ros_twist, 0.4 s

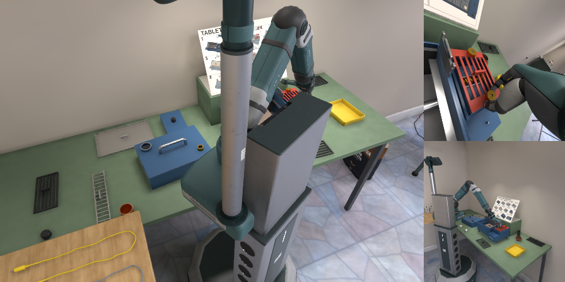R 134 -574 157, -2 -1 -100, 13 -99 1, 16, tips 15 25 124, 16 66 125, 7 45 70. Base. Camera -328 499 960, 52 -51 -69, -72 -69 -3

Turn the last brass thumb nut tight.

twist: {linear: {x: 0.000, y: 0.000, z: 0.000}, angular: {x: 0.00, y: 0.00, z: 0.00}}
gripper: {position: 0.003}
thumb: {thumb_x: -0.025, thumb_y: 0.027, thumb_z: 0.000}
index: {index_x: 0.025, index_y: -0.024, index_z: -0.001}
middle: {middle_x: 0.000, middle_y: 0.000, middle_z: 0.000}
cmd_vel: {linear: {x: 0.000, y: 0.000}, angular: {z: 0.000}}
